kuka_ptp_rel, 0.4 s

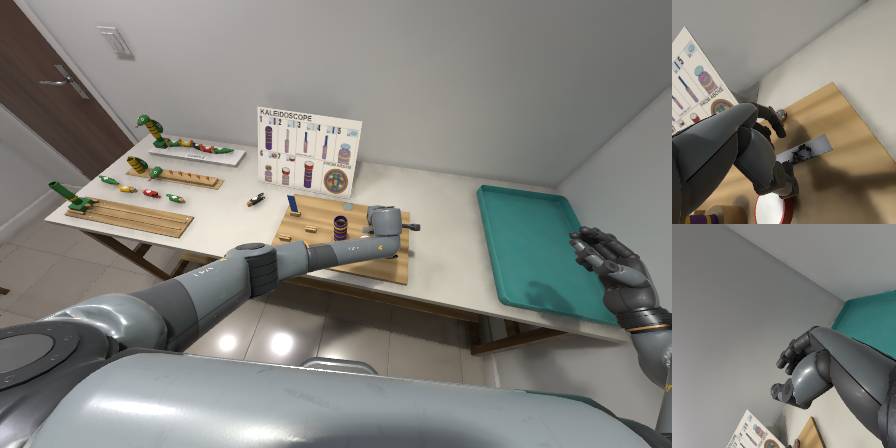R joints -35 16 43 128 109 -42 37, 399 -454 332, 69 71 14, 72 -68 -14, 24, tips 17 27 123, 25 67 124, 6 67 124, -13 40 67. L joints 46 3 -72 61 6 -67 86, 597 -102 44, 3 -1 -100, -99 -11 -3, 22, tips 17 -19 107, 26 -73 109, 6 -44 75, -13 -40 66. Torso joints 741. Base. Head 5 54. Camera 123 7 707, 58 5 -81, 9 -100 0

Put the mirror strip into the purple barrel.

R: PTP_REL {A1 -0.04, A2 -0.02, A3 -0.01, A4 0.06, A5 0.00, A6 0.02, A7 0.00}
R: GRIP(24.2)
L: PTP_REL {A1 -0.27, A2 -2.61, A3 -1.29, A4 -6.18, A5 -0.78, A6 3.23, A7 1.44}
L: GRIP(20.5)
L: SET_thumb({thumb_x 0.0, thumb_y -2.2, thumb_z 0.0})
L: SET_index({index_x 0.7, index_y 2.1, index_z 0.1})
